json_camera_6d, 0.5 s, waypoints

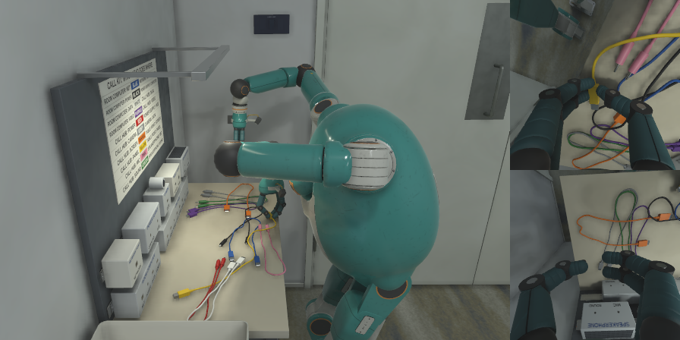R -61 -84 1530, -2 93 37, 0 37 -93, 18, tips 0 -18 130, 12 17 131, -12 17 131. L 54 155 1360, -1 91 41, -91 16 -38, 4, tips 0 10 144, 12 -9 145, -12 -14 147. Base. Camera 682, -1 -93 -38
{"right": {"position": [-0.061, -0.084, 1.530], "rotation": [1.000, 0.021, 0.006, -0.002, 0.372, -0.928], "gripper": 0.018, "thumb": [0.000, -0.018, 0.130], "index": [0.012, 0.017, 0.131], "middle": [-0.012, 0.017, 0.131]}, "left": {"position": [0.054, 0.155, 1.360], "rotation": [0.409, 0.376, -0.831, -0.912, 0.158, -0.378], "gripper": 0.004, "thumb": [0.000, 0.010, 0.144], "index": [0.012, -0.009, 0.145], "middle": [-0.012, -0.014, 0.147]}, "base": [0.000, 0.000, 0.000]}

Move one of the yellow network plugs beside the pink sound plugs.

{"right": {"position": [-0.061, -0.084, 1.530], "rotation": [1.000, 0.020, 0.005, -0.003, 0.372, -0.928], "gripper": 0.018, "thumb": [0.000, -0.018, 0.130], "index": [0.012, 0.017, 0.131], "middle": [-0.012, 0.017, 0.131]}, "left": {"position": [0.055, 0.162, 1.363], "rotation": [0.411, 0.379, -0.829, -0.911, 0.159, -0.380], "gripper": 0.000, "thumb": [0.000, -0.014, 0.129], "index": [0.012, 0.008, 0.136], "middle": [-0.012, 0.009, 0.135]}, "base": [0.000, 0.000, 0.000]}
